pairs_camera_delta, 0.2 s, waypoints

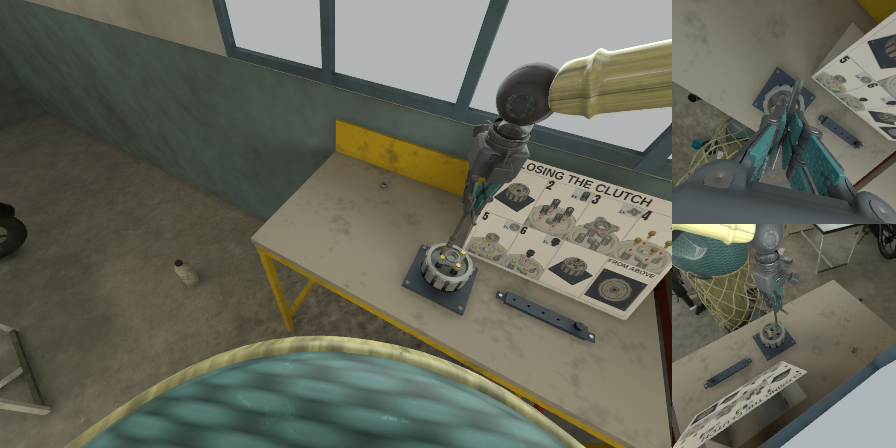R 292 -49 611, 1 63 78, 98 15 -13, 8. Base. Camera 728, 0 -64 -77

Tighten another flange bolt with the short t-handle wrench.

position x=+1 y=+4 z=+6 rotation rx=+0.4 ry=+0.2 rz=+0.0 grip=-7 | base forward=+0 left=+0 turn_left=+0.0
